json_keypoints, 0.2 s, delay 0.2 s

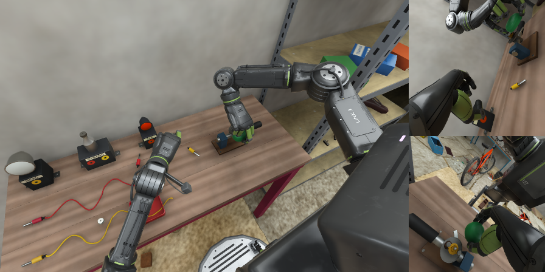R 447 -160 128, 0 -1 -100, -100 -6 0, 48, tips 15 15 124, 24 78 125, 6 79 125, -10 42 56, -22 42 51. L 530 87 128, 61 -17 -77, -43 75 -51, 16, tips 17 -25 107, 17 -69 108, 6 -43 75, -10 -40 66, -21 -39 59. Base. Camera 108 217 737, 51 -33 -79, -51 -86 2
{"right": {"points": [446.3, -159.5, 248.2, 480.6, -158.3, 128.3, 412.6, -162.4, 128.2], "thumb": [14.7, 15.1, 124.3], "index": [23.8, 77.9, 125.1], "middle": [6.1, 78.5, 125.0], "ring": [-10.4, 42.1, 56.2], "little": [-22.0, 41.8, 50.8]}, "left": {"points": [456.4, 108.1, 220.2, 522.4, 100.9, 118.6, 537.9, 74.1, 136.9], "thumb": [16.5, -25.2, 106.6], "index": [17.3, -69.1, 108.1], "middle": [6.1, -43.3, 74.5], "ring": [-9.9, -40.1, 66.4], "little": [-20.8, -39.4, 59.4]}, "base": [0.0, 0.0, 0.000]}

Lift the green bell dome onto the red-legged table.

{"right": {"points": [395.9, -139.3, 189.9, 416.1, -155.9, 69.8, 374.9, -122.3, 70.0], "thumb": [15.9, 37.1, 120.3], "index": [22.5, 67.5, 123.4], "middle": [5.8, 67.9, 122.3], "ring": [-10.6, 42.3, 56.1], "little": [-21.6, 41.8, 50.6]}, "left": {"points": [456.2, 107.4, 220.5, 522.2, 100.4, 118.9, 537.7, 73.5, 137.3], "thumb": [16.6, -25.1, 106.6], "index": [17.0, -69.6, 107.6], "middle": [6.1, -43.4, 74.9], "ring": [-10.0, -40.1, 66.6], "little": [-20.5, -39.5, 59.4]}, "base": [-0.1, 0.0, 0.000]}
